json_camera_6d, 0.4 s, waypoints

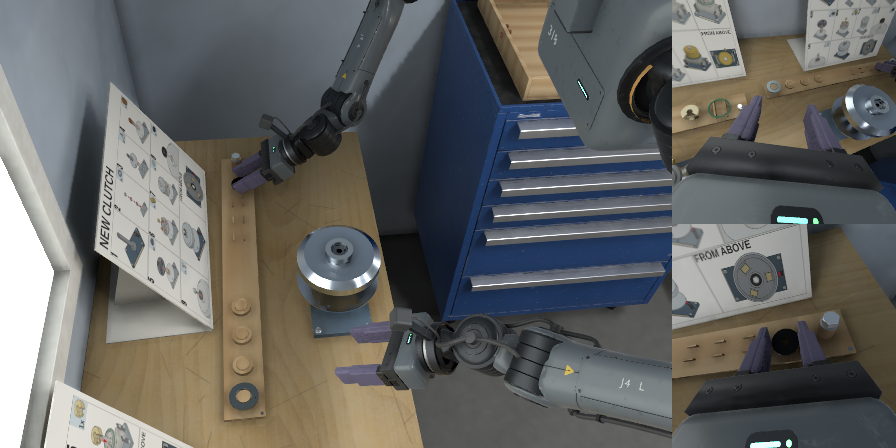R -209 -99 1469, -85 41 32, -11 -75 66, 39. L 26 190 978, -80 17 58, 31 -70 64, 60. Base. Camera 1073, 3 -66 -75
{"right": {"position": [-0.209, -0.099, 1.469], "rotation": [-0.514, -0.521, -0.681, -0.113, -0.746, 0.656], "gripper": 0.039}, "left": {"position": [0.026, 0.190, 0.978], "rotation": [-0.518, -0.690, -0.506, 0.314, -0.703, 0.637], "gripper": 0.060}, "base": [0.000, 0.000, 0.000]}

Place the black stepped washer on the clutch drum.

{"right": {"position": [-0.172, -0.096, 1.401], "rotation": [-0.506, -0.476, -0.719, -0.220, -0.735, 0.641], "gripper": 0.033}, "left": {"position": [0.026, 0.190, 0.978], "rotation": [-0.518, -0.690, -0.506, 0.314, -0.703, 0.637], "gripper": 0.060}, "base": [0.000, 0.000, 0.000]}
